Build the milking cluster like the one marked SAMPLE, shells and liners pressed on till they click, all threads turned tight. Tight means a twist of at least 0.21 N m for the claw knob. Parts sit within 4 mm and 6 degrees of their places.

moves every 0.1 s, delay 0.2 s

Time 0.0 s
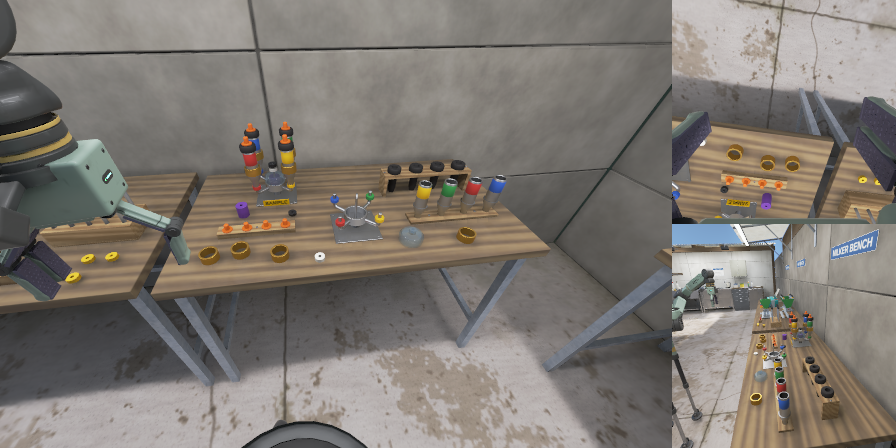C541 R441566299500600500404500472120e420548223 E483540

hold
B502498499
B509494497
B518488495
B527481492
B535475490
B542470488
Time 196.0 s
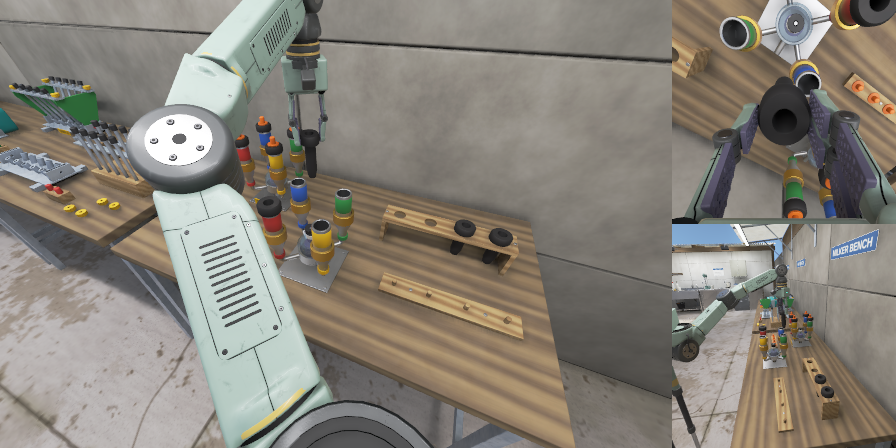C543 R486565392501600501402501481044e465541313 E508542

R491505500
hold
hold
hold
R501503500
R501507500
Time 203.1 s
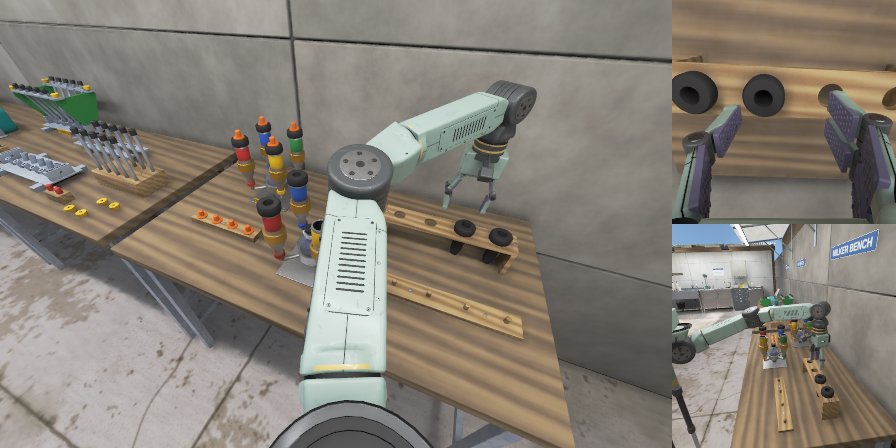C543 R588609381500600499407500537076e513562333 E508542

R503511500
R500505500
hold
hold
hold
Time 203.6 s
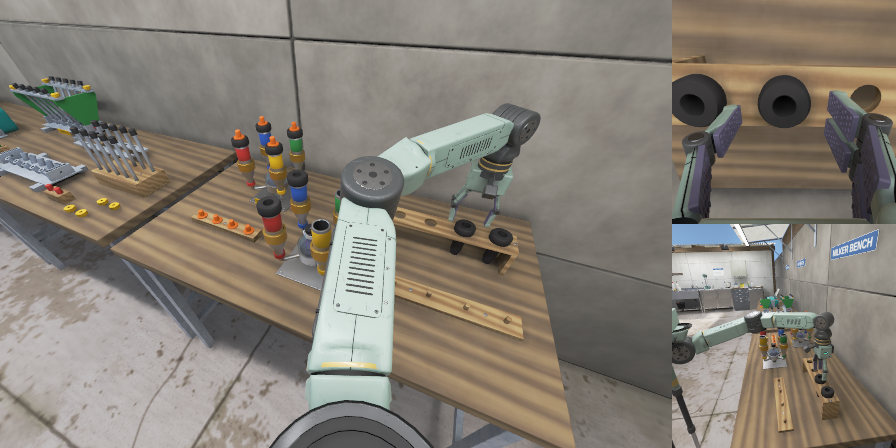C543 R593618380500600500408500539076e517566333 E508542

R500505500
R500511500500501499500
R500515500
R500515500501500500500e498503501
R500512500
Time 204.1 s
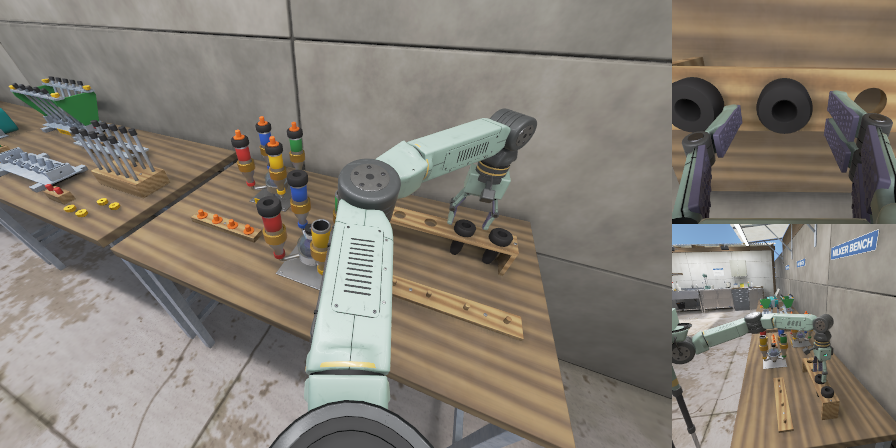C543 R593621380500600499408501539076e516567334 E508542

R500507500
R500503500
hold
hold
R500500500500500500467
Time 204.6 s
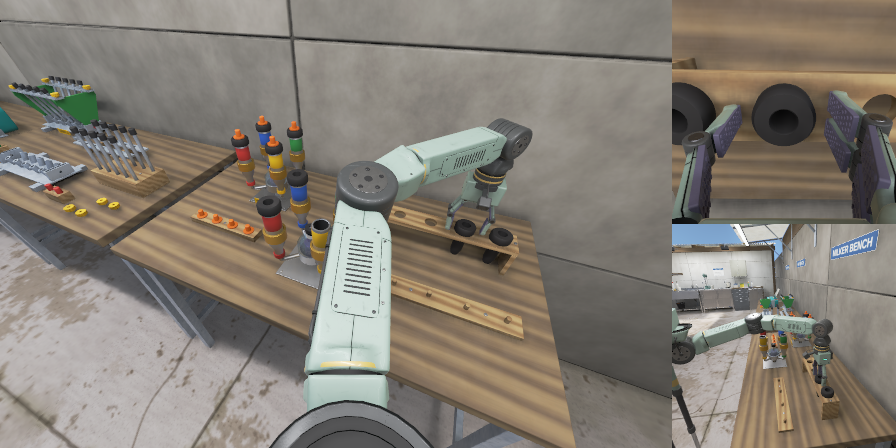C543 R593625380500600500408500539076e515569334 E508542

hold
hold
hold
hold
hold
hold
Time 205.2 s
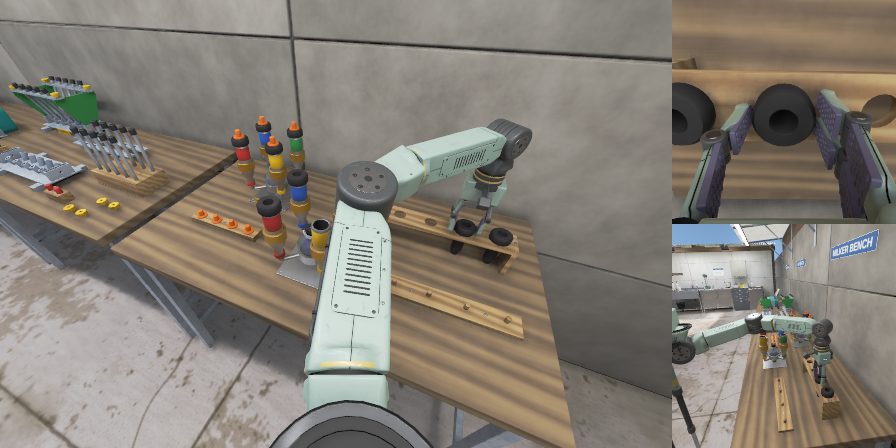C543 R593625380500600500408500539053e515569334 E508542

hold
R500499500
R500493500
R500485500
R500475500
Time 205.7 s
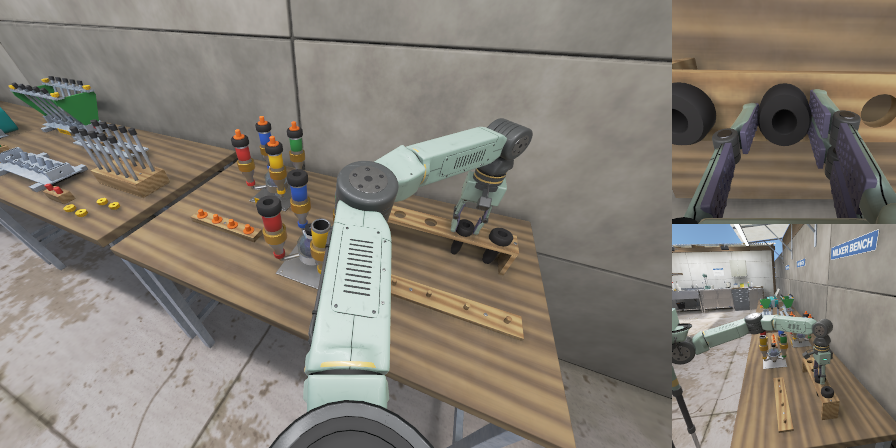C543 R593625380500600500408500539045e515569334 E508542

R500468500
R500465500
R500465500
R500467500
R499468500
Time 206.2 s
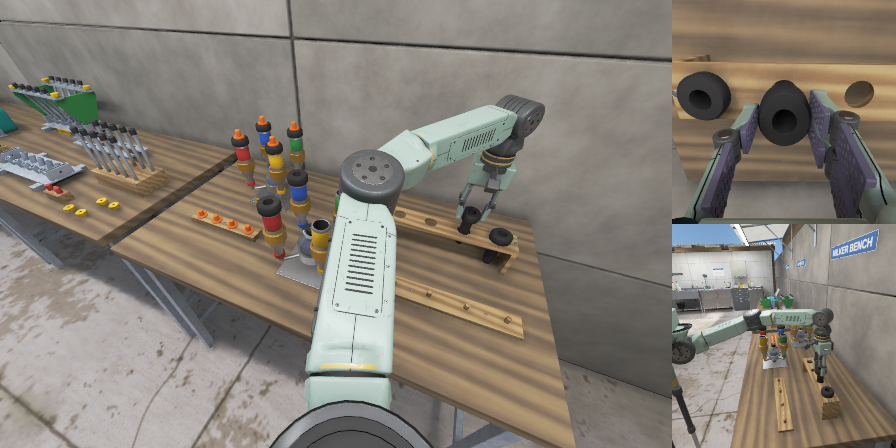C543 R593611380500600500408500539044e517562333 E508542

R493474497
R483477495
R469478491500499500500
R458476488499498500500
R453477486499498500500
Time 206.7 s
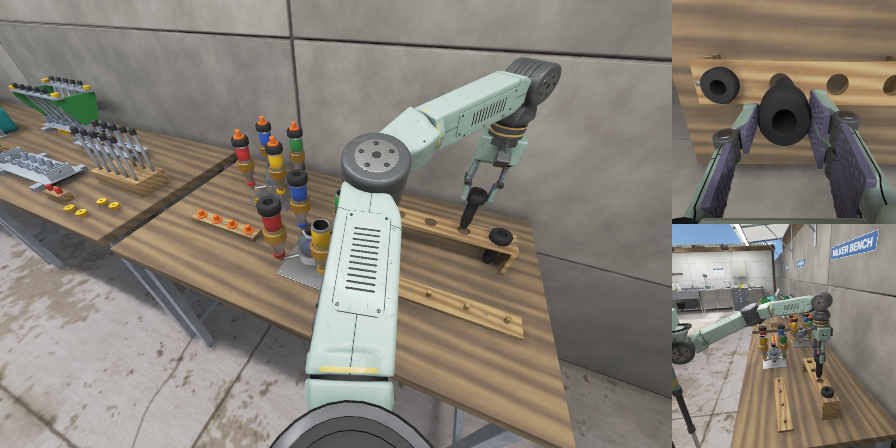C543 R590596379500600501408500539044e516555330 E508542

R450477484499498500500
R450479484
R449479484500498501500
R449480484499498501500
R448480484499498500500e456489480
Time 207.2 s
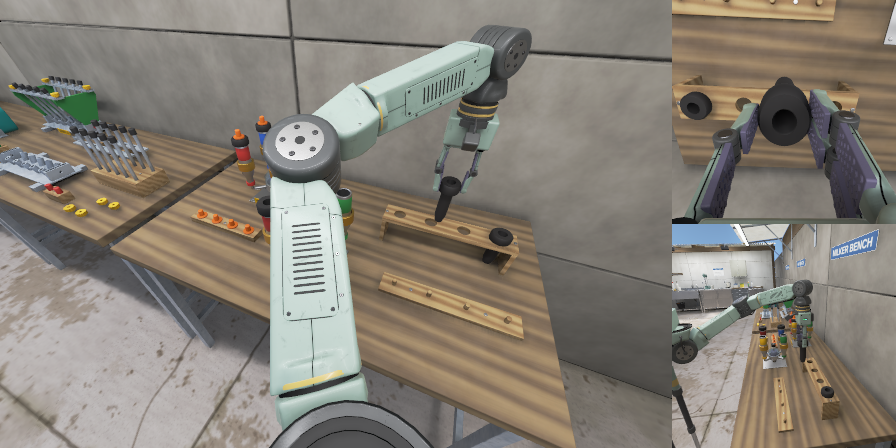C543 R566584372501600500407501536044e491548327 E508542

R448481485499498500500e457490478
R449482484e461492477
R449482484499498501500
R448482484
R447483484499498500500
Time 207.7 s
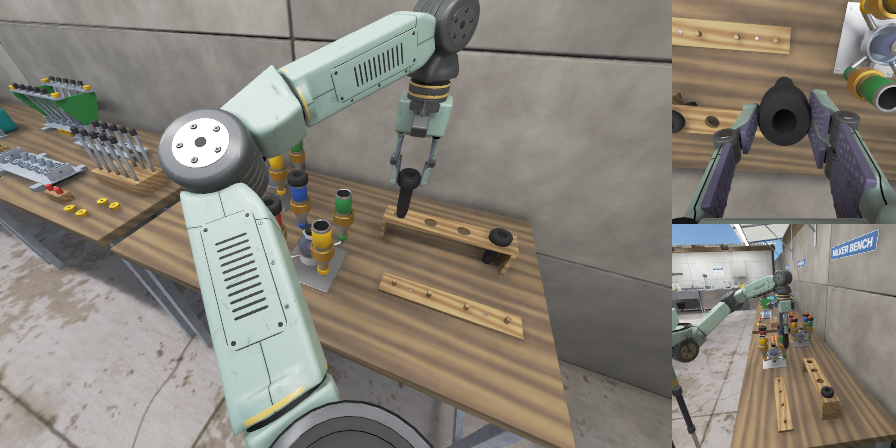C543 R539574363501600501406500533044e468543316 E508542

R448485484499498500500
R447487484499498500500
R450490485499498500500
R456495487e475503474
R465501490500499501500e480504479
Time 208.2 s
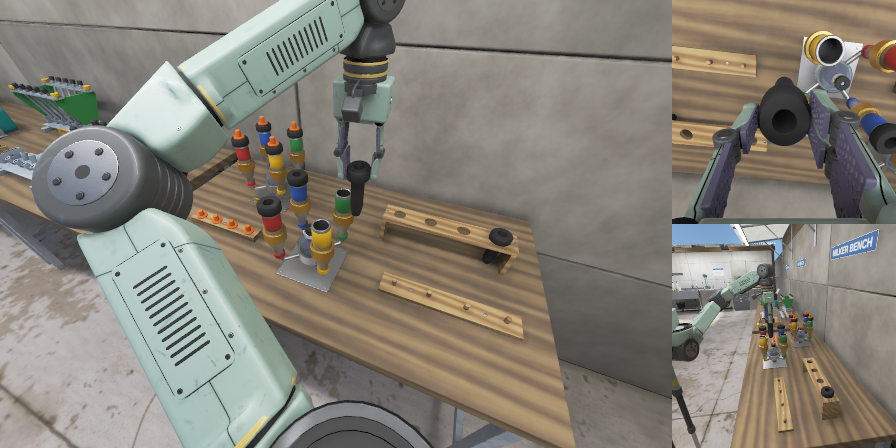C543 R512566355501600500405501530044e449543302 E508542

R478506494500499501500
R490508497
R497505499
hold
hold
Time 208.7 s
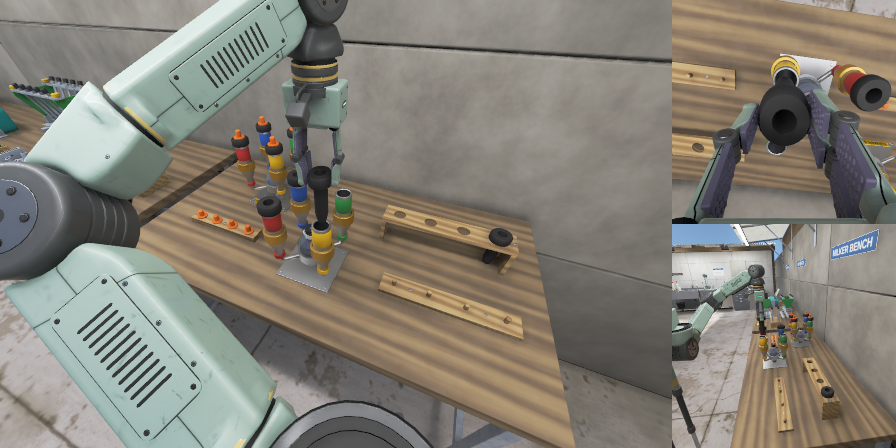C543 R496567350500600500404500528044e439546293 E508542

R500500500
R500501500
R500504500
R499507500
R499508500
R499509500
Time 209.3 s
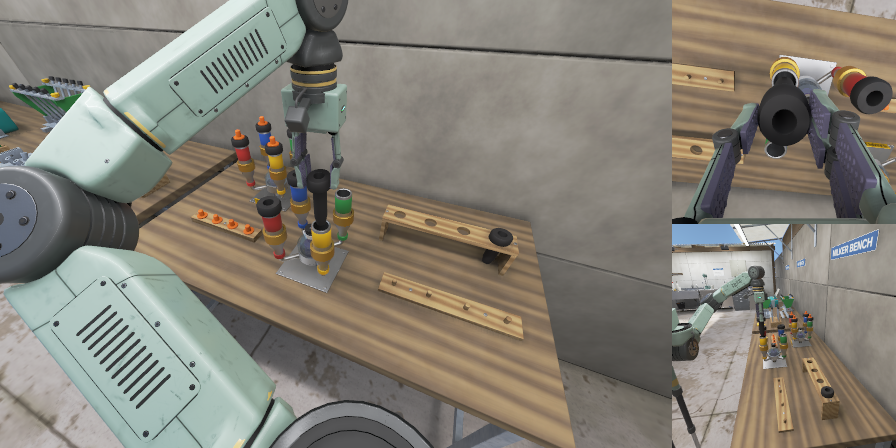C543 R496568350500600500404500528044e439547293 E508542

R500513500
R500518500
R500525501
R500531500
R500531500
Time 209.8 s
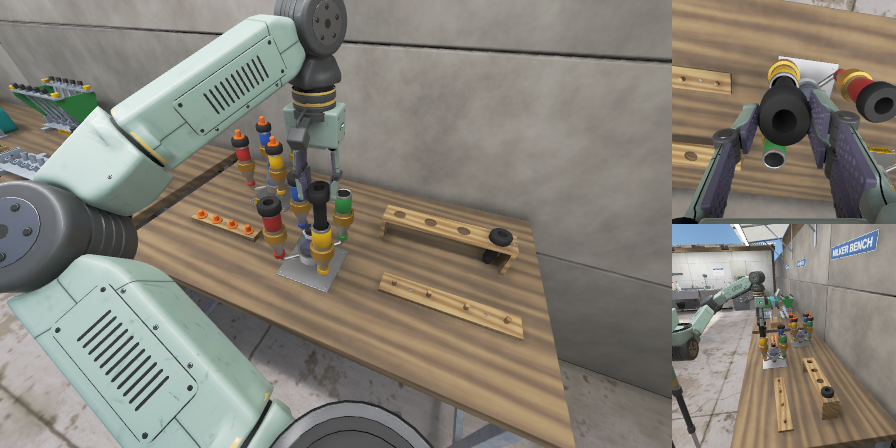C543 R496575350500600500404500528044e437550293 E508542

R500528500e494510497
R500523500e496500493
R500518500e497493491
R500512500e498494493
R500510500
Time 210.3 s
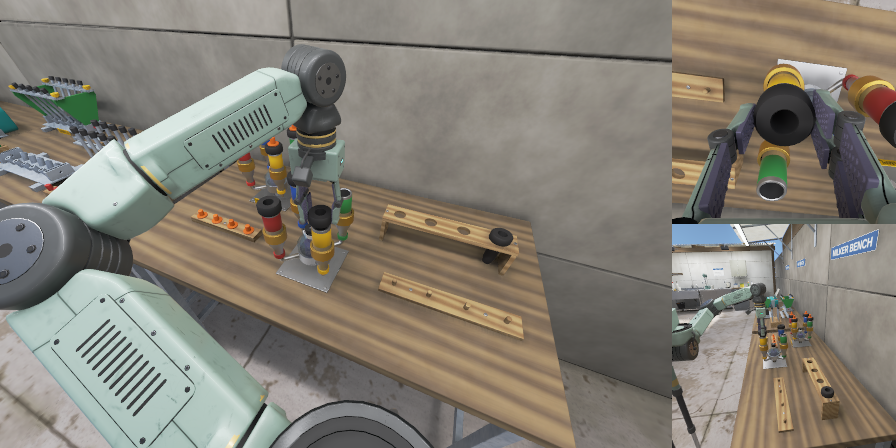C543 R496590350500600500404500528050e434556291 E508542

R500509500
R500512500
R500514500
R500515500
R500516501
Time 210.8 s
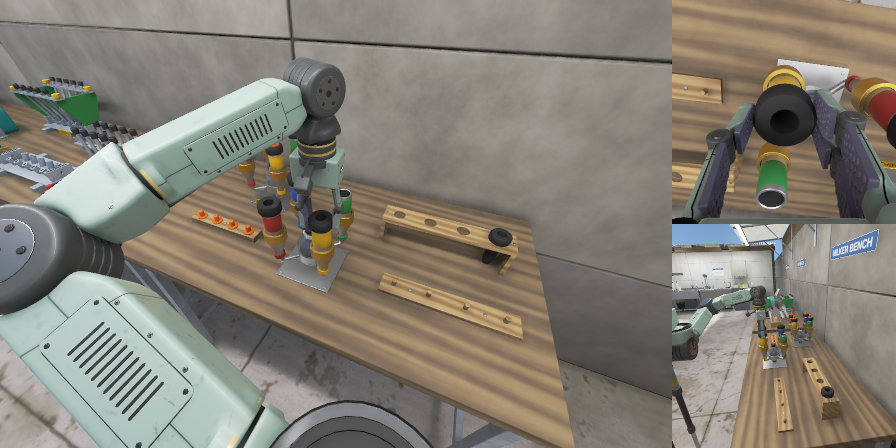C543 R496593351500600501404500528051e433555290 E508542

R500515501
R500511501
R500506500
R500502500
R500499500
R500498500
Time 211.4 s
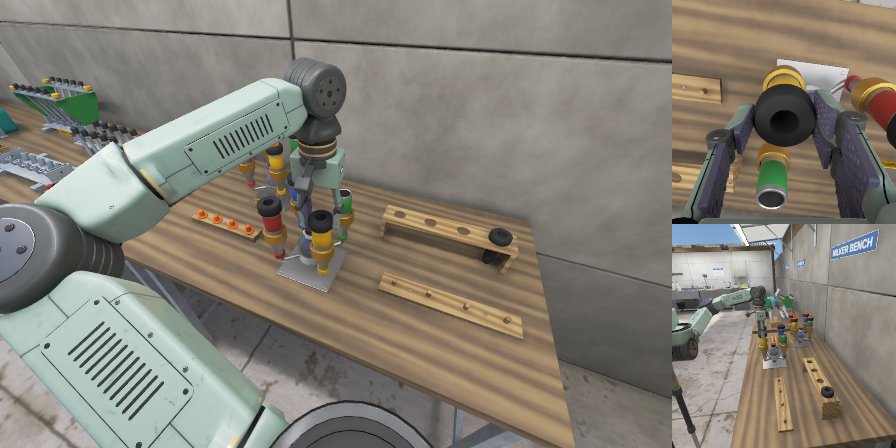C543 R496593351500600501404500528052e433555290 E508542

hold
hold
R500500500500500500500
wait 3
R500500500500500500524
hold
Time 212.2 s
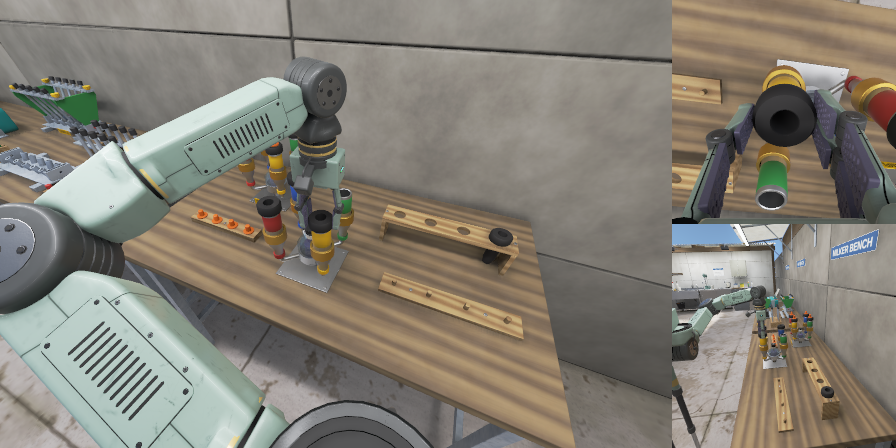C543 R496593350500600501404499528052e433555290 E508542

hold
hold
hold
hold
R500498500
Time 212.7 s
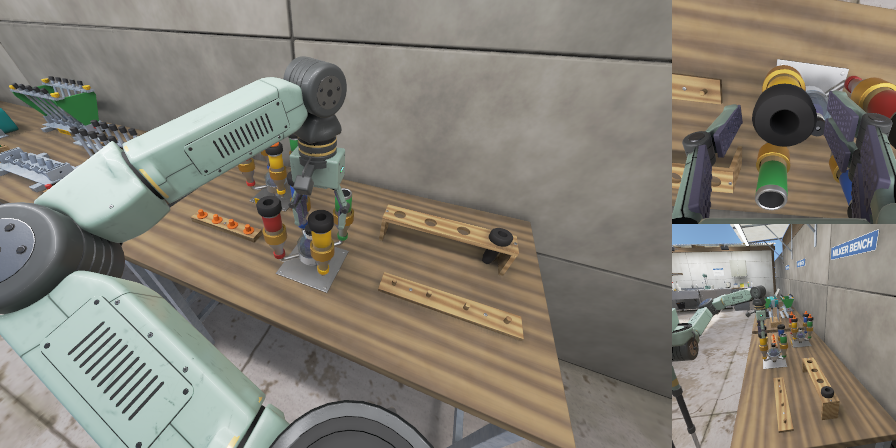C543 R496593350500600501404499528076e433555290 E508542

R500492500
R500486500499500499500
R500481500
R500481500
R500485500
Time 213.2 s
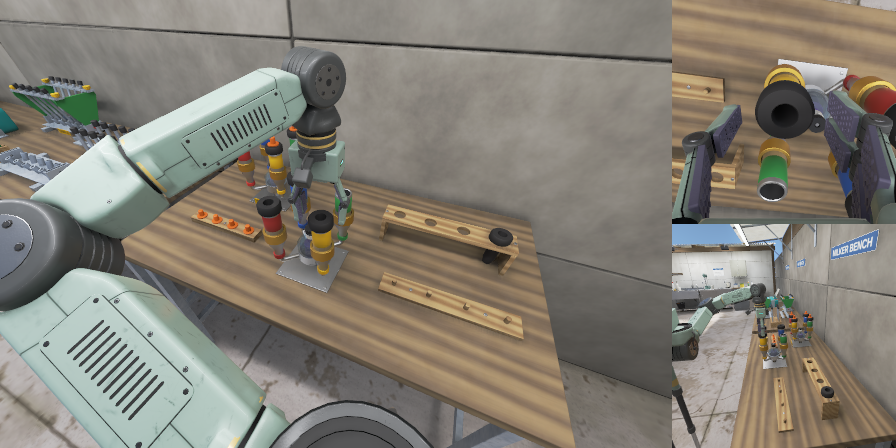C543 R496588350501600500404501528076e434554290 E508542

R500491500
hold
hold
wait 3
B502503498
B506508493
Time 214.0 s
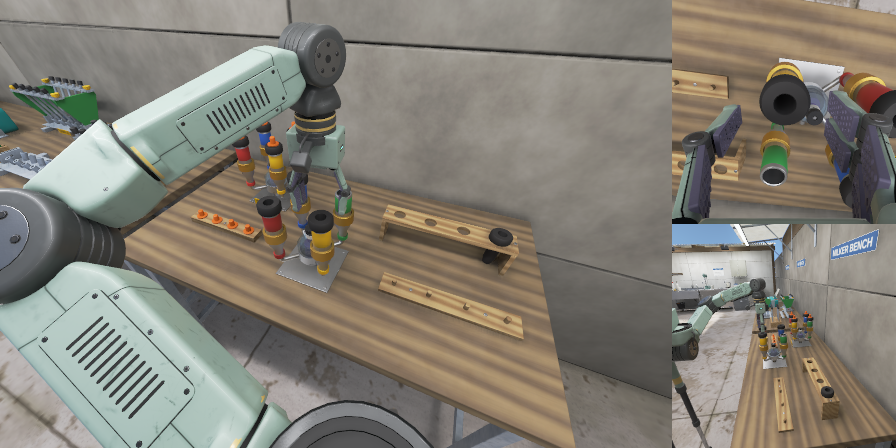C543 R496583350500600500404501528076e435551290 E508542

R499500501 B511516487
B515523482
B519529477
B522533473
B526537470
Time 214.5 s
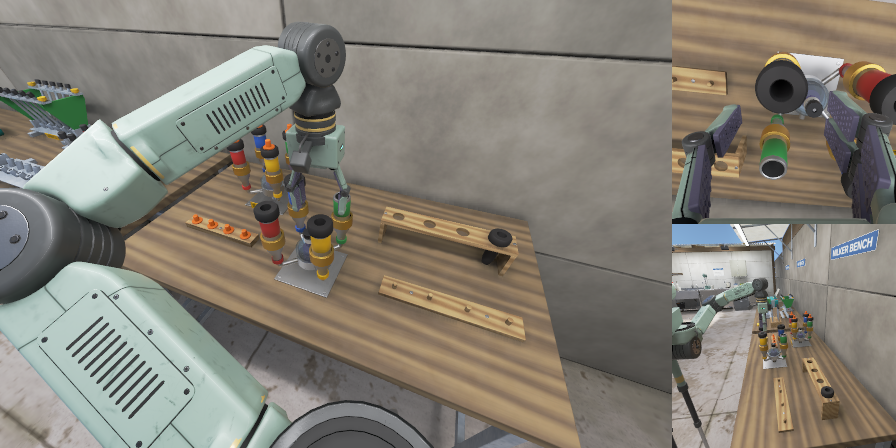C543 R496583350500600500404500528076e435551290 E508542

B528539468
B529540467
B528540467
B526539468
B525536470
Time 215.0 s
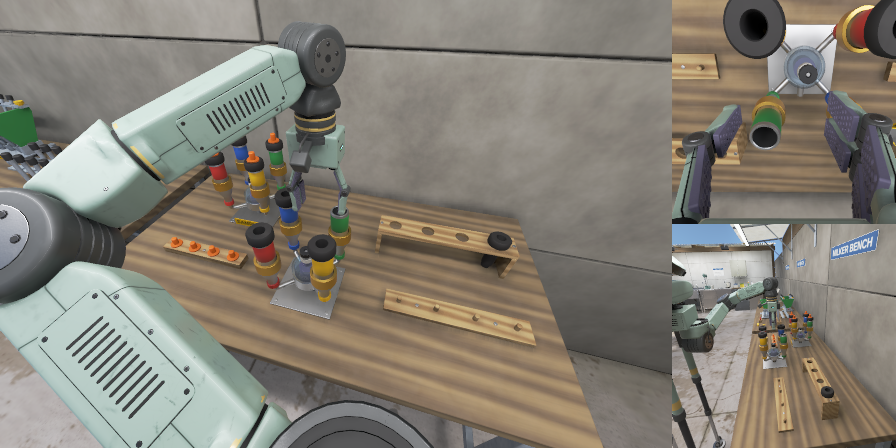C543 R496583350500600500404501528076e435551290 E508542

B522531474
B518525479
B513520484
B509514489
hold
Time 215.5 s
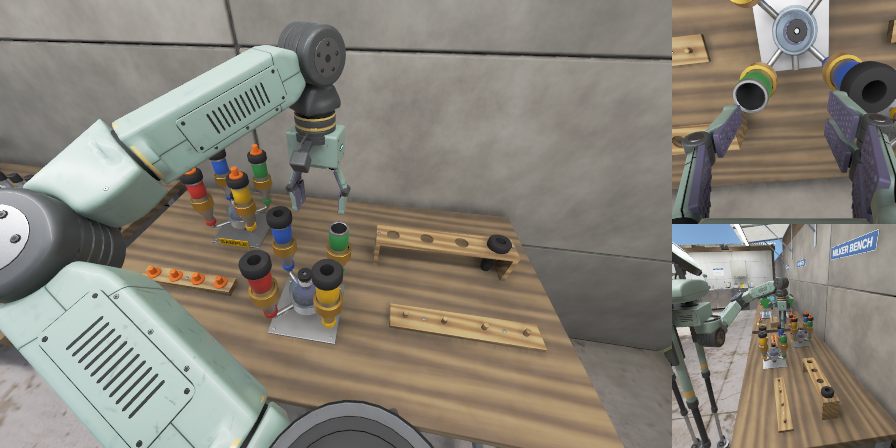C544 R496583350500600499404501528076e435551290 E508542

hold
hold
hold
hold
hold
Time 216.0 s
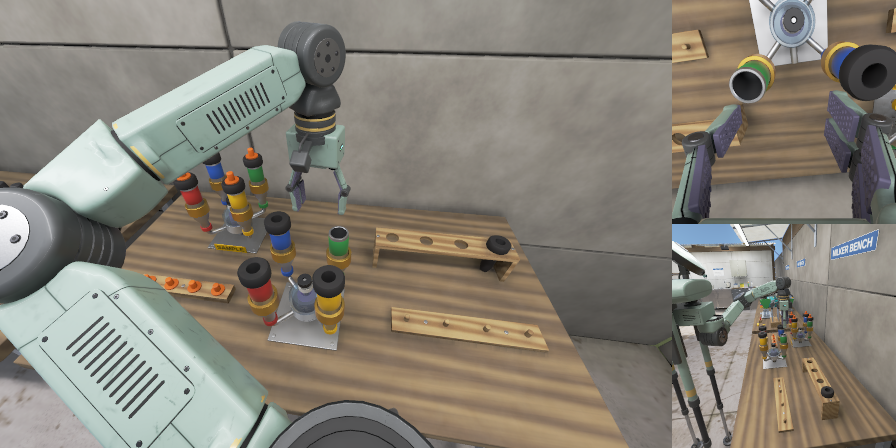C543 R496583350500600500404500528076e435551290 E508542

hold
R504498500
R511496501
R524498503500499501500
R537503504
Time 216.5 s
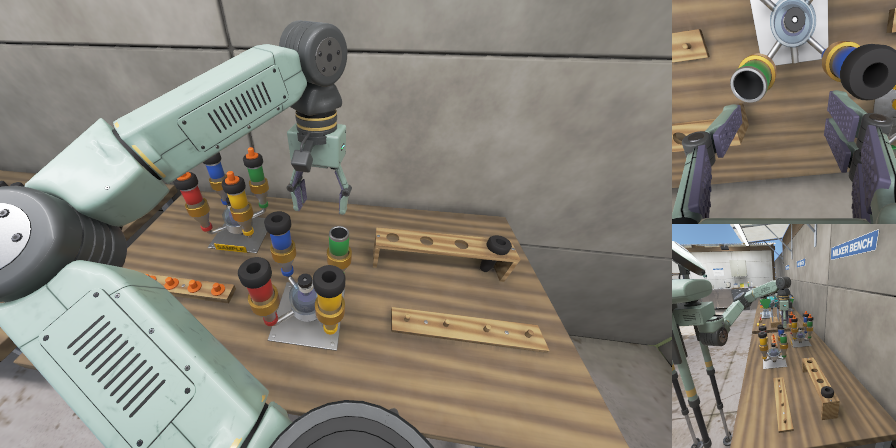C543 R497582350501600500404501528076e435551290 E508542

R547508505500499500500
R551511506500498500500
R551512506e529493526
R552513506501498499500e530494525
R552514506501498499500e532497526
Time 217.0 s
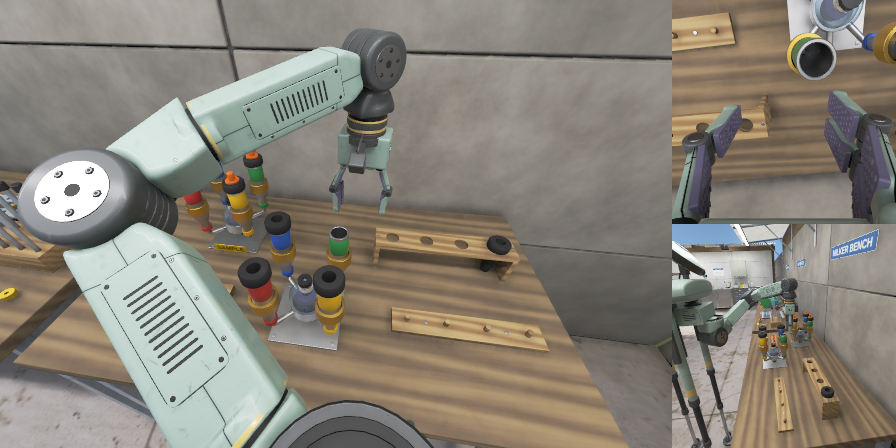C543 R516585352499600499403500525076e446547302 E508542

R551514506e533502527
R551514505500498499500e535513531
R551515505e537516530
R551516506500498499500
R550515506
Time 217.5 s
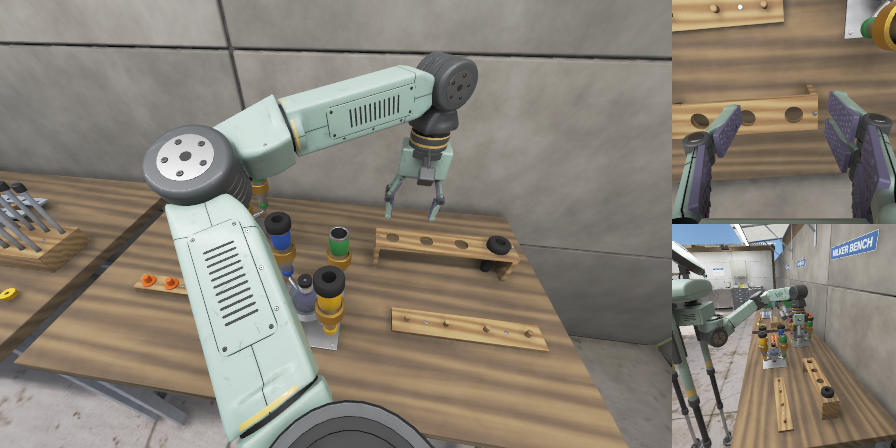C543 R546593356500600499402500522076e464548317 E508542

R550515505501498500500
R551516506
R551517506501498499500
R550517506
R550517506501498499500
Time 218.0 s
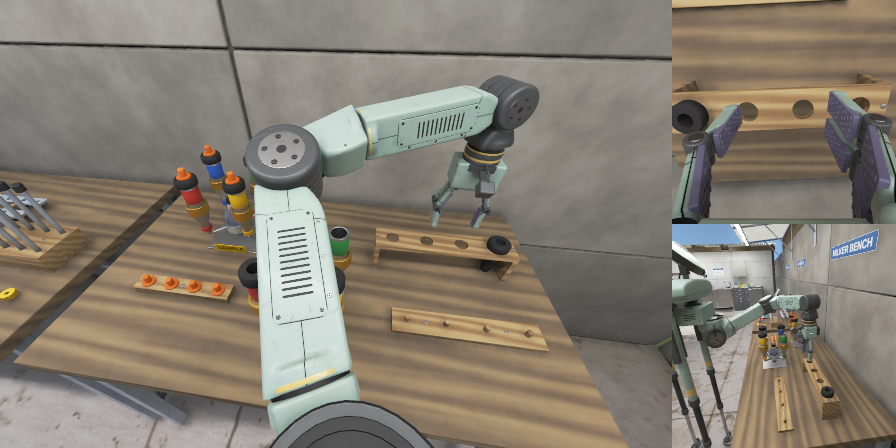C543 R573601358499600499402499519076e487552328 E508542

R551518506
R549519506500498499500
R546519506
R538518505501499500500
R530516504501499500500
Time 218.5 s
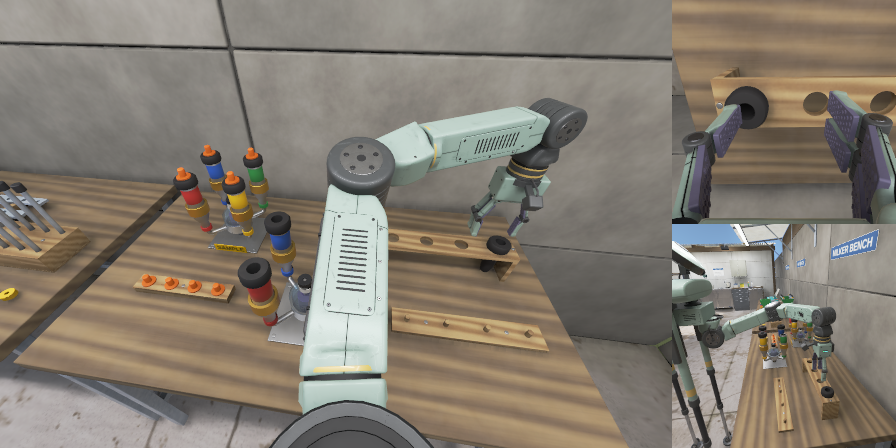C543 R599611361500600499401500515076e512558332 E508542

R519512503
R509509502
R503505501
hold
hold
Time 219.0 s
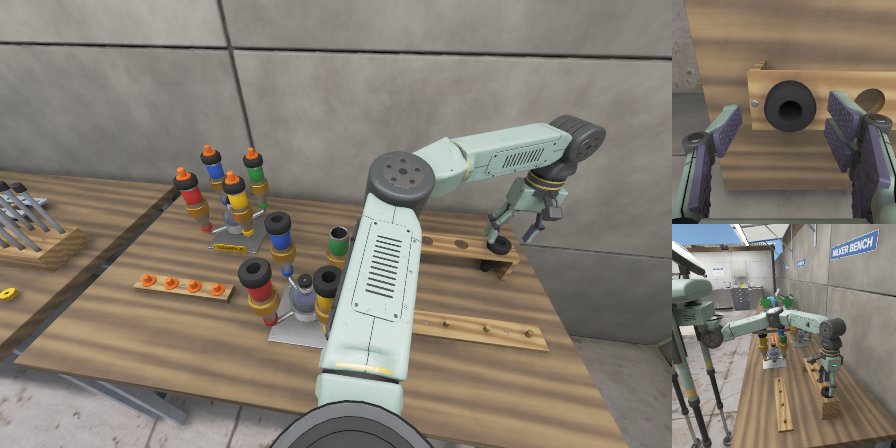C543 R611618362499600500401499515076e527563331 E508542

hold
R498501502
R496502504
R495507504
R497511502
R499514501
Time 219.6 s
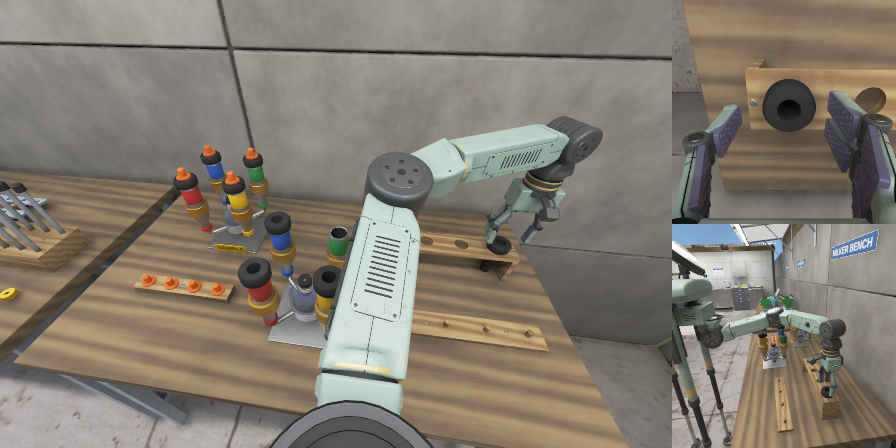C543 R610618363500600500401500515076e526564331 E508542

R500514501
R499511500
R499506500
R500503500
hold
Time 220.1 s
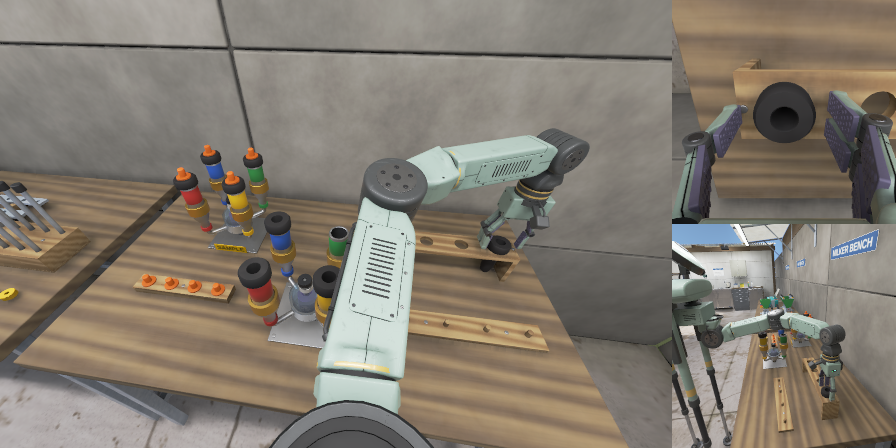C543 R609625364500600500401500515076e525566332 E508542

hold
hold
R500499500500500499467
hold
hold
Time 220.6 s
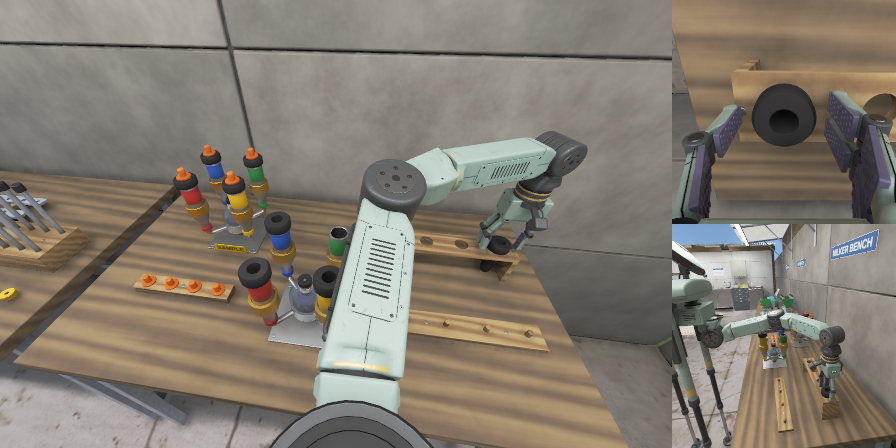C543 R609625364500600500401500515076e525567332 E508542

hold
hold
hold
hold
R500501500
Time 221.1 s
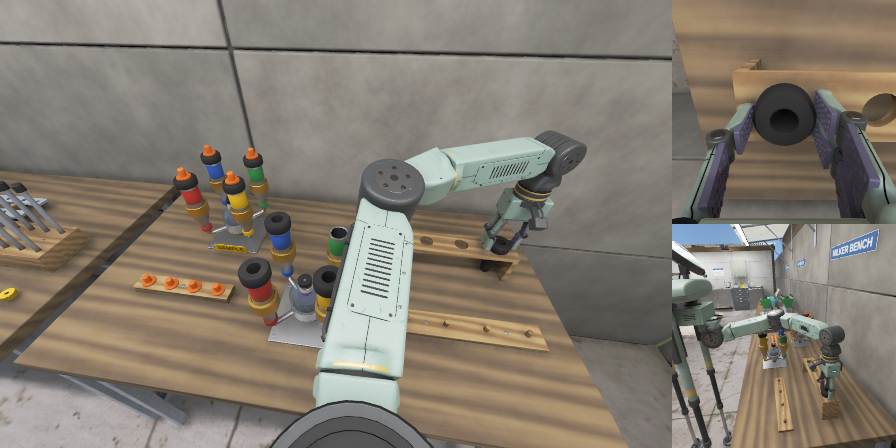C543 R609625364501600500401501515051e524567332 E508542

R500500500
R500494500
R500485500
R500474500
R500467500
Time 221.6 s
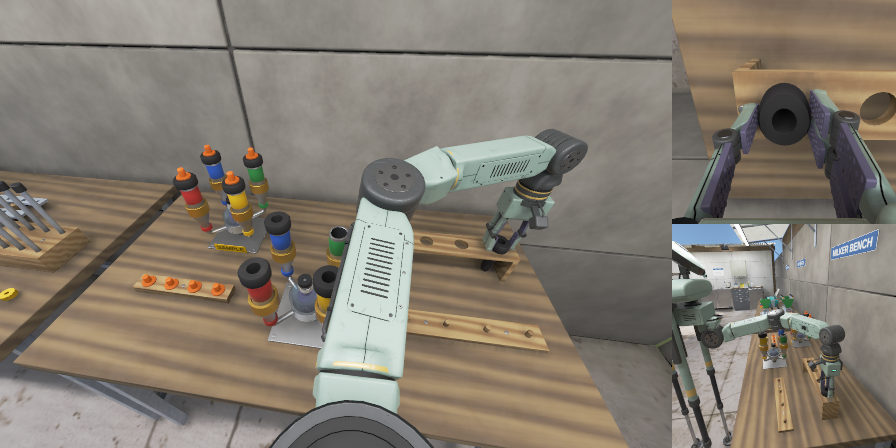C543 R609624364500600500401500515044e524566332 E508542

R500464500
R500463500
R500462500
R499461499
R492458498
